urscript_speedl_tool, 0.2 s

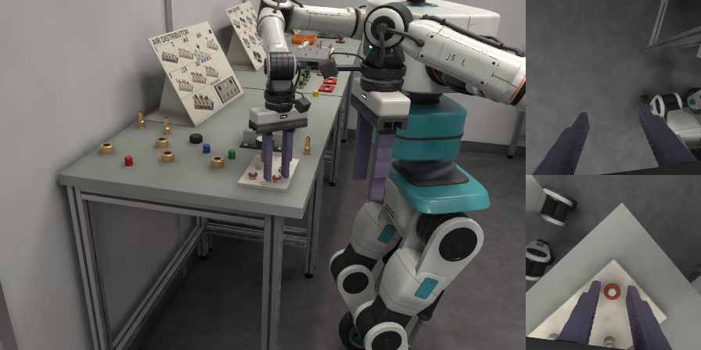R 44 497 1046, 0 100 0, -90 0 -44, 36. L 186 361 734, 0 100 0, -15 0 99, 68. Base. Camera 1390, 1 43 90, 100 -2 0

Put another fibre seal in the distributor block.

speedl(in_tool([0.000, 0.000, 0.000, 0.00, 0.00, 0.00]), a=5) # right
rq_move(219) # right
speedl(in_tool([0.000, 0.000, 0.000, 0.00, 0.00, 0.00]), a=5) # left
rq_move(120) # left
set_base([0.000, 0.000, 0.00])
